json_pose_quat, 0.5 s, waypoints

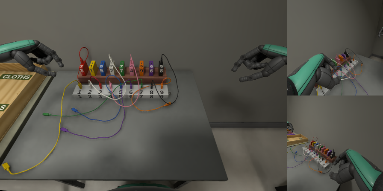R 424 -300 294, 2 57 -82, 90 34 26, 13, tips 15 27 125, 15 67 126, 6 44 74, -10 40 66, -22 39 59. L 445 280 295, -1 -58 -81, -89 38 -26, 12, tips 15 -27 124, 15 -66 125, 7 -43 75, -10 -40 66, -21 -39 59. Base. Head 0 48. Camera 100 0 580, 63 0 -77, 0 -100 0
{"right": {"position": [0.424, -0.300, 0.294], "rotation": [0.152, -0.514, -0.804, -0.260], "gripper": 0.013, "thumb": [0.015, 0.027, 0.125], "index": [0.015, 0.067, 0.126], "middle": [0.006, 0.044, 0.074], "ring": [-0.010, 0.040, 0.066], "little": [-0.022, 0.039, 0.059]}, "left": {"position": [0.445, 0.280, 0.295], "rotation": [0.162, 0.492, -0.815, 0.260], "gripper": 0.012, "thumb": [0.015, -0.027, 0.124], "index": [0.015, -0.066, 0.125], "middle": [0.007, -0.043, 0.075], "ring": [-0.010, -0.040, 0.066], "little": [-0.021, -0.039, 0.059]}, "base": [0.000, 0.000, 0.000], "head": [-0.001, 0.836]}

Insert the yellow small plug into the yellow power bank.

{"right": {"position": [0.423, -0.300, 0.294], "rotation": [0.149, -0.518, -0.801, -0.261], "gripper": 0.012, "thumb": [0.015, 0.028, 0.125], "index": [0.015, 0.066, 0.126], "ring": [-0.010, 0.040, 0.065], "little": [-0.021, 0.039, 0.058]}, "left": {"position": [0.411, 0.322, 0.261], "rotation": [0.074, 0.484, -0.857, 0.159], "gripper": 0.000, "thumb": [0.015, -0.040, 0.121], "index": [0.017, -0.053, 0.122], "middle": [0.007, -0.043, 0.071], "ring": [-0.010, -0.041, 0.064], "little": [-0.021, -0.039, 0.057]}, "base": [0.000, 0.001, 0.000], "head": [-0.003, 0.833]}
